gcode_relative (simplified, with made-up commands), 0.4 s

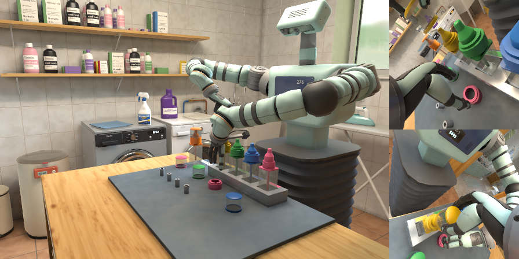R 323 -124 1099, 0 -1 -100, -52 85 -1, 42, tips 13 12 104, 17 66 105, 3 67 105. L 411 -39 964, -1 0 -100, 26 97 0, 65, tips 13 -1 105, 18 -78 106, 4 -78 105. Base. Camera 979 761 1284, -50 -84 -19, -86 51 0

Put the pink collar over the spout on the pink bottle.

T1 G91 G1 X-2.6 Y3.7 Z-2.4 A0.1 B-0.1 C-0.4 S27.2
T2 G91 G1 X2.9 Y-2.4 Z-32.0 A0.0 B0.0 C0.0 S64.9
